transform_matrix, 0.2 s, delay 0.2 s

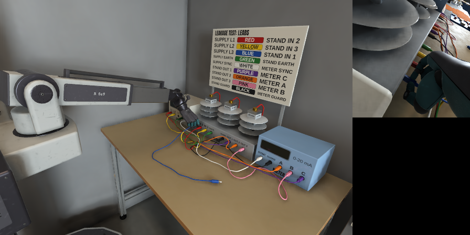R 805 -92 35, 29 3 -96, -14 -99 -8, 0, tips 17 38 104, 20 57 103, 7 33 70, -8 29 63, -17 31 56. Base. Camera -103 -744 557, 69 61 -38, 66 -75 1
matrix: 0.947 -0.142 0.289 0.805 -0.159 -0.987 0.034 -0.092 0.280 -0.078 -0.957 0.035; gripper: 0.000; thumb: 0.017 0.038 0.104; index: 0.020 0.057 0.103; middle: 0.007 0.033 0.070; ring: -0.008 0.029 0.063; little: -0.017 0.031 0.056
base: 0.000 0.000 0.000

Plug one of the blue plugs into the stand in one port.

matrix: 0.944 -0.159 0.290 0.806 -0.175 -0.984 0.029 -0.092 0.281 -0.078 -0.957 0.034; thumb: 0.017 0.037 0.104; index: 0.020 0.058 0.103; ring: -0.008 0.029 0.064; little: -0.018 0.031 0.056
